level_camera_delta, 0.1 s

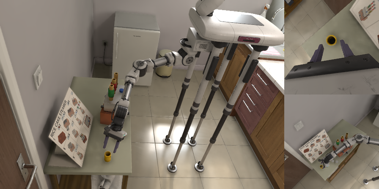R -60 1033 772, -20 87 -46, -92 0 40, 55. Base. Camera 1113, 8 62 78, 99 -12 0

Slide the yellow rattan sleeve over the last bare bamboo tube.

R499502499 B500500500
